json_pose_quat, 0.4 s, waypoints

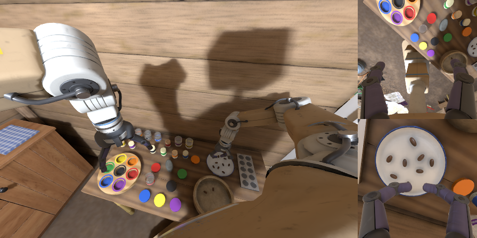R 289 -467 61, 0 1 -100, 38 93 1, 18, tips 0 -18 130, 0 17 131. L 347 -16 391, 0 0 -100, 0 -100 0, 126, tips 0 75 146, 0 -74 147. Base. Head -32 42. Camera 86 -48 743, 63 -39 -67, -53 -85 0
{"right": {"position": [0.289, -0.467, 0.061], "rotation": [0.001, -0.192, -0.981, -0.004], "gripper": 0.018, "thumb": [0.000, -0.018, 0.130], "index": [0.000, 0.017, 0.131]}, "left": {"position": [0.347, -0.016, 0.391], "rotation": [0.001, -1.000, 0.000, 0.001], "gripper": 0.126, "thumb": [0.000, 0.075, 0.146], "index": [0.000, -0.074, 0.147]}, "base": [0.000, 0.000, 0.000], "head": [-0.557, 0.732]}

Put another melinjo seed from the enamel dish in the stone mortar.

{"right": {"position": [0.308, -0.502, 0.043], "rotation": [-0.002, -0.249, -0.969, -0.002], "index": [0.000, 0.017, 0.130]}}
